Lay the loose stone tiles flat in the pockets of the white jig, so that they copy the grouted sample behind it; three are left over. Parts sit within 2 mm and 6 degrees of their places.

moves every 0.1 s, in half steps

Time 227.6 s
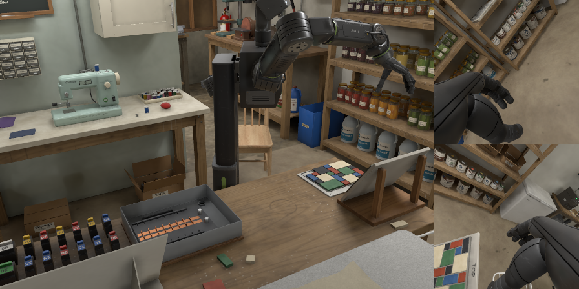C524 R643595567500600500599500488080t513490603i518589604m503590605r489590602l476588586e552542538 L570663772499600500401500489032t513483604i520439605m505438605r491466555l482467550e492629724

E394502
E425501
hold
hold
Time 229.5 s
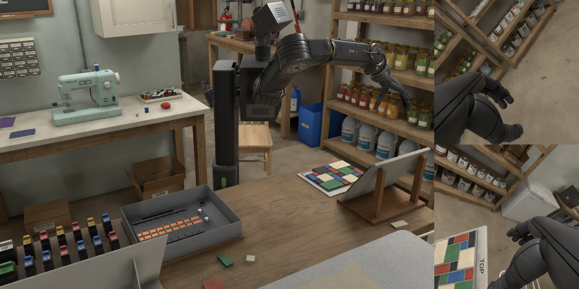C524 R643610567500600500599500488080t513490603i518589604m503590605r489590602l476588586e552556538 L570678772500600500401500489032t513483604i520439605m505438605r491466555l482467550e492643723

R498504501
L498502501
hold
hold
hold
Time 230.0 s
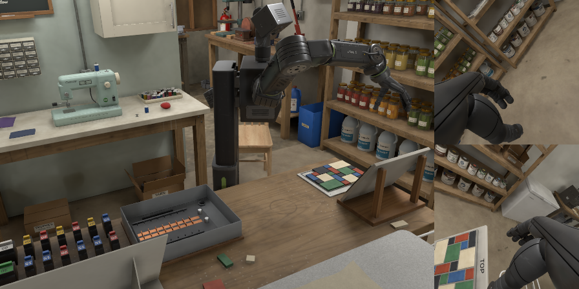C524 R643611567500600500599500488080t513490603i518589604m503590605r489590602l476588586e552558538 L570678772499600500401500489032t513483604i520439605m505438605r491466555l482467550e492644724

hold
Ri499500500m500494500r500499500
Ri498500500m500472495r500483501l501493503
Ri496500500m501453477r501456489l503469505
Ri496500500m502457464r502448464l506449488
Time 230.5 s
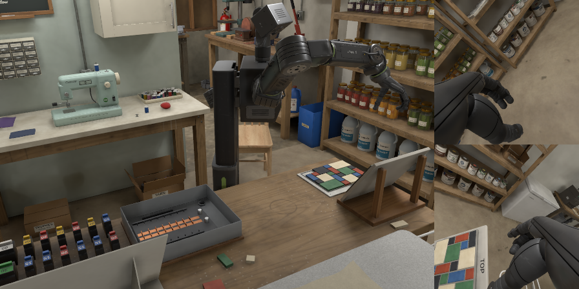C524 R643611567500600500599500488067t513490603i515589604m503550592r490556598l478566591e552558538 L570679772499600500401500489032t513483604i520439605m505438605r491466555l482467550e492644724

Rm502477467r502465456l505455464
Rr501488469l504479461
Rm500498493l501497477
Rm500500495l500501493
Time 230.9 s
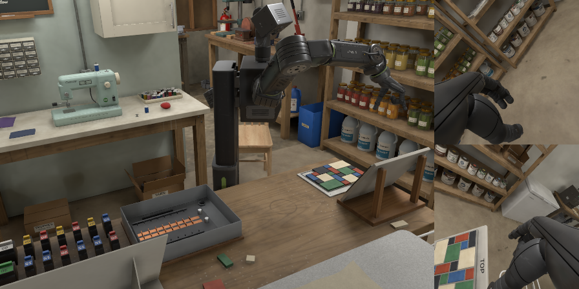C524 R643611567500600500599500488060t513489603i513588604m505536565r491533559l482533552e552558538 L570679772499600500401500489032t513483604i520439605m505438605r491466555l482467550e492644724

R499500498t500502501i500497501r500500496l500500498
R498502488503496500500t500505501i500495501
R495504475504494499500i500495501l500500499
R492512455509488498500t500505501i500496500
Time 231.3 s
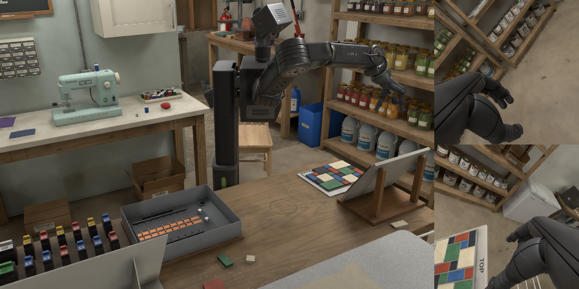C524 R643611565500600502599500490052t513493604i513580607m505537562r491533555l482533550e551559537 L570679772499600500401499489032t513483604i520439605m505438605r491466555l482467550e492644724

R487520433513484500500i500500499
R479536411517478499500
R471554392520476499500i500503498
R463574388520476499500t500502500
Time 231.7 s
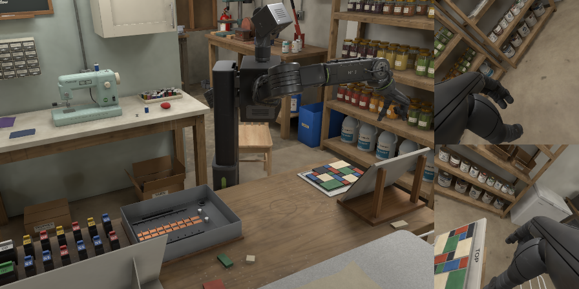C524 R640616551500599511600500501048t513497605i513577607m505537562r491533555l482533550e545574528 L570679772500600500401500489032t513483604i520439605m505438605r491466555l482467550e492644724

R458590392518478500500i500503498
R458604405517482502500t500500499i500507498
R459612418515484503500t500510501i500494500m500500499r500501499l500500499e480702488
R460622429513488503500t500501500i500506499m500499500r500501500l501500500e483680504
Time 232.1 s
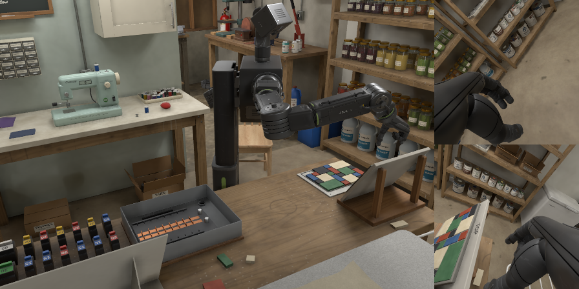C524 R633632536499598521599499511041t513502605i513574608m505537562r491534555l482533550e539602522 L570678771500600500401500489032t513483604i520439605m505438605r491466555l482467550e492644724

R461628436510490502500i500504498m500500501l501500500e479644515
R463634442508494504500m500500501r500500501e477604519
R468636448505496503500i500503498
R477640459
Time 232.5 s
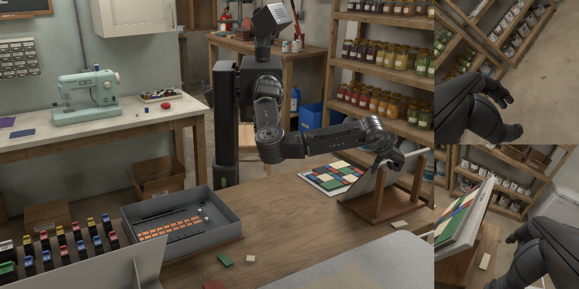C524 R628653527497597526599500515045t513499605i513578607m505537563r492534556l483533550e536623524 L570678772500600500401500489032t513483604i520439605m505438605r491466555l482467550e492644724

R487642469501498502500
R502642480501496502500t500506501i499500500
R517642489503494500500t501526499i501480501m500500498r500500498l500500498
R538636500504490502500t500499499i500503498m501500500r501500500l499500500
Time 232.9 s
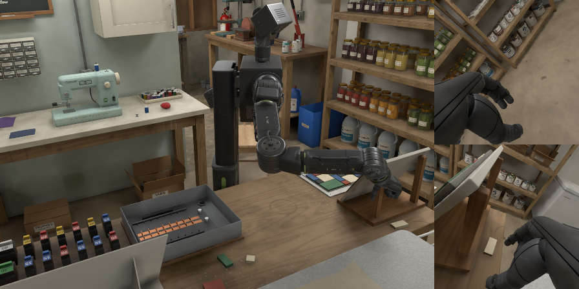C524 R628675523495596527599500517027t513513606i513568608m505537562r492534555l482533549e537632527 L570678771500600500401500489032t513483604i520439605m505438605r491466555l482467550e492644724

R560630510506486501500r500500501l500500501
R583614523507480502500t499488500i499512498m500500501r500500501l500500501
R599598533507478502500t499494500i499505499
R601576539506478501500t500497500
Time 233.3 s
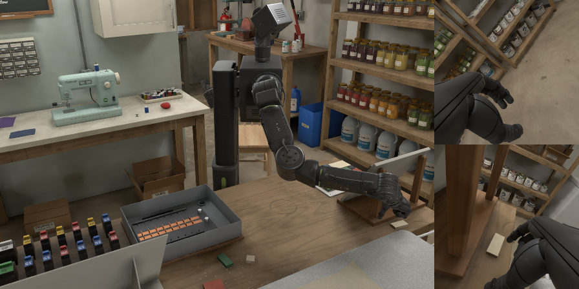C524 R640693526491594531596500527045t512500605i512580606m505537562r492534556l482533550e553644534 L570678771500600500401500489032t513483604i520439605m505438605r491466555l482467550e492644724

R592556536504482502500
R569538531501486502500
R546524522500492500500
R526514513
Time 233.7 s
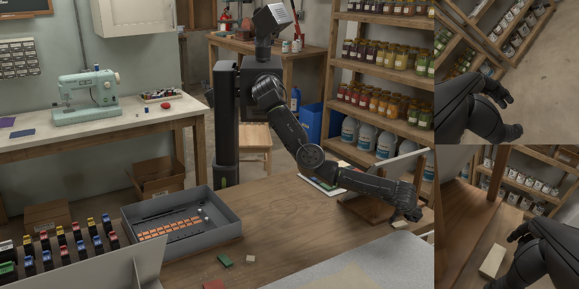C524 R651700531488594533594500534047t513499605i512580605m505537562r492534556l482533550e571646541 L570679772499600500401499489032t513483604i520439605m505438605r491466555l482467550e492644724

hold
hold
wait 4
R498496501
hold
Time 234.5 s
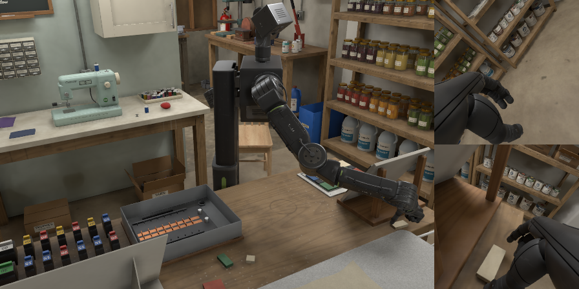C524 R652701531488594532594500534047t513499605i512580605m505537562r492534556l482533550e573646542 L570679772499600500401499489032t513483604i520439605m505438605r491466555l482467550e492644724

hold
hold
hold
R499508511500502500500
R497518518500504500500
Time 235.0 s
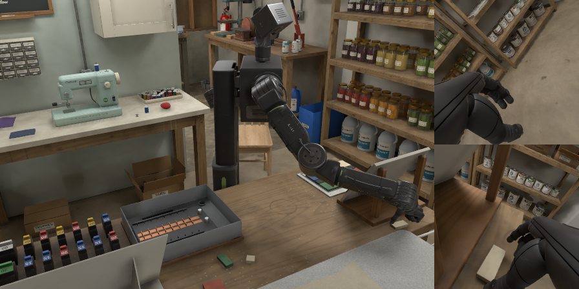C524 R652701531488594532594500534047t513499605i512580605m505537562r492534556l482533550e573646542 L570679772499600500401499489032t513483604i520439605m505438605r491466555l482467550e492644724

R496526521
R497528513
R498524507
R500522503t500502500i501498500
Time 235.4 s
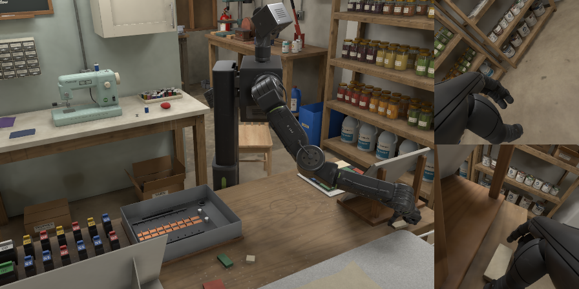C524 R651705534489594532595500532047t513499605i512580605m505537562r492534556l482533550e572648543 L570679772499600500401499489032t513483604i520439605m505438605r491466555l482467550e492644724

R498516501t500507500i501492500
Rt500511500i500489500
R498504501t500502500i500498500
Rt500507500i500494500m500500498r500500498l500500499
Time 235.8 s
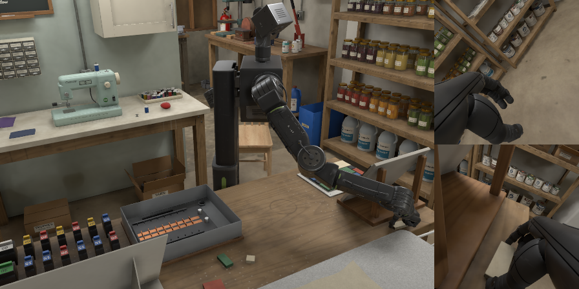C524 R651707534489594532595500532037t513505605i513573606m505537562r492534556l482533550e573649544 L570679772499600500401499489032t513483604i520439605m505438605r491466555l482467550e492644724

Rt500511500i500489500m500500497l501500498
Rt501513499i501487499r500500497
Rt501514499i501487499m500500497l501500498
Ri501487499r500500498l500500498
R500498500m500500497r500500498l500500498
R497488500r500500498l500500498
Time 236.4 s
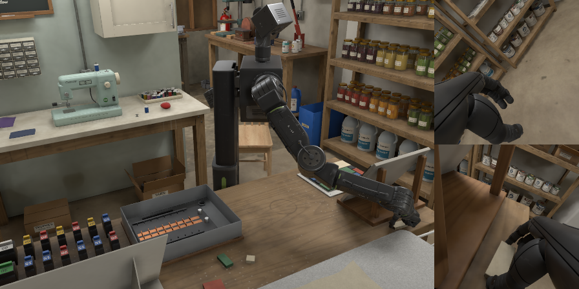C524 R651707534489594532595500532034t513507605i513571606m505537557r492534551l482533546e573649544 L570679772499600500401499489032t513483604i520439605m505438605r491466555l482467550e492644724

R490478498
R473466489m500500498r500500498l500501498
R451458478502498499500
R421448466500496497500
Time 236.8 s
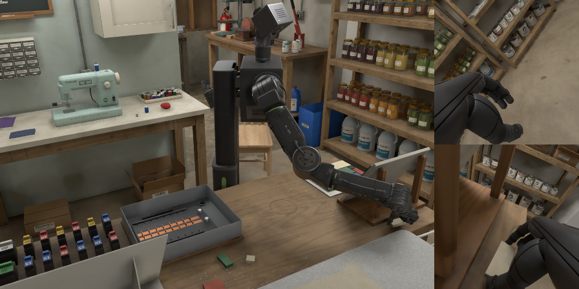C524 R647702532489594532595500533034t513507605i513571605m505537555r492534549l482534544e568648542 L570679772499600500401499489032t513483604i520439605m505438605r491466555l482467550e492644724

R396444464502494496500m500501498r500501498l500501499e386470443
R374444469502490496500e368452437
R363450481503488497500e362440442
R357460498503484497500
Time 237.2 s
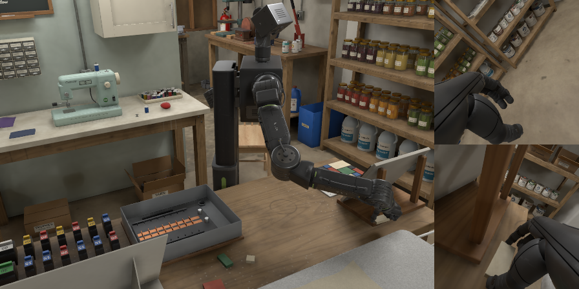C524 R628694526490594532593497537035t513507605i513571605m505538553r492534548l482535543e548643532 L570678771500600500401500489032t513483604i520439605m505438605r491466555l482467550e492644724

R356468517504482499500t500513499r499501499l500501499
R361480539503482497500
R366490560504482499500
R377500580504484499500
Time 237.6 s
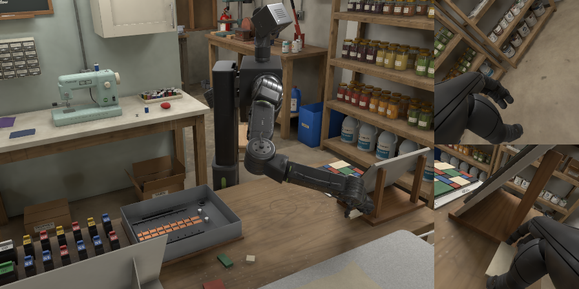C524 R607691532489594532589495545035t512507605i513571605m505538553r491535547l482536543e527635529 L570678771500600500401500489032t513483604i520439605m505438605r491466555l482467550e492644724

R388506597504484499500e386514544
R405510611503488497500e398524552
R421514624502490499500
R440516635502492499500
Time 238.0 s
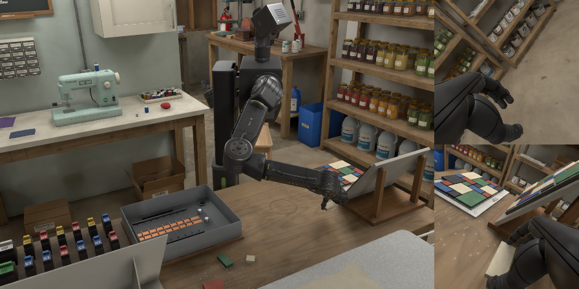C524 R592693549488594532586494550035t512507605i513571605m505538553r491535547l482536543e510637536 L570678772500600500401500489032t513483604i520439605m505438605r491466555l482467550e492644724

R456516642503494497500
R472516646
R485514649505500496500
R495514652
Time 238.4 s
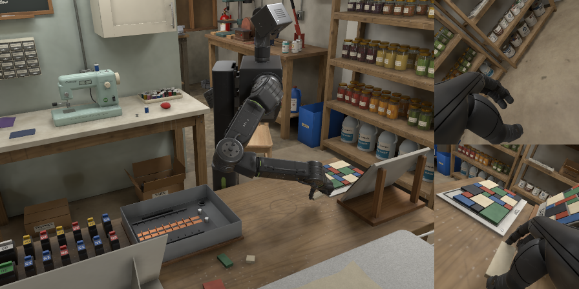C524 R587696572488594532585492552035t512507605i513571605m505538553r491535547l482536543e503639542 L570678772500600500401500489032t513483604i520439605m505438605r491466555l482467550e492644724

R502512651505504496500
R510510652
R518508651503506497500e521558529
R523506652502506496500
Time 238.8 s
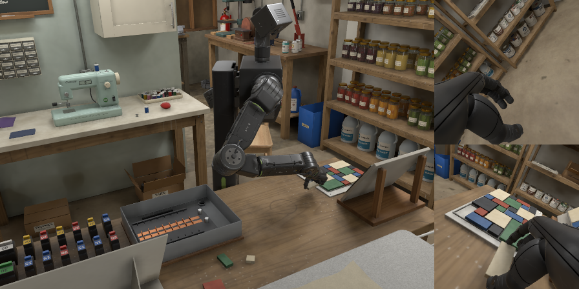C524 R588698595490594534586491550035t512507605i513571605m505538553r491535547l482536543e504645546 L570678772500600500401500489032t513483604i520439605m505438605r491466555l482467550e492644724

R527504651503508495500
R529502649503508495500
R532500647503510495500
R526500633502510496500
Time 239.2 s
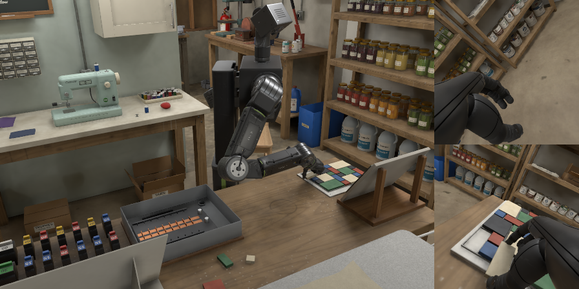C524 R592699618493593535588489546035t512507605i513571605m505538553r491535547l482536543e507660558 L570679772500600500401500489032t513483604i520439605m505438605r491466555l482467550e492644724

R521500614502508496500
R510502585
R501504558
R497502531502502499500e492512538
